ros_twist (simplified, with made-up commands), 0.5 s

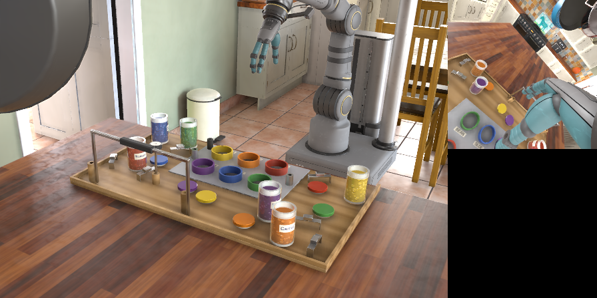R 434 -48 345, 0 0 -100, 100 0 0, 81, tips 13 -10 103, 18 89 104, 3 90 105. Base. Camera 1583 554 705, -77 -49 -42, -54 84 2

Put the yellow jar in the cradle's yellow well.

twist: {linear: {x: -0.003, y: -0.001, z: 0.001}, angular: {x: 0.00, y: 0.00, z: 0.00}}
gripper: {position: 0.081}
thumb: {thumb_x: 0.000, thumb_y: 0.000, thumb_z: 0.000}
index: {index_x: 0.000, index_y: 0.000, index_z: 0.000}
middle: {middle_x: 0.000, middle_y: 0.000, middle_z: 0.000}
cmd_vel: {linear: {x: 0.042, y: 0.037}, angular: {z: 0.079}}
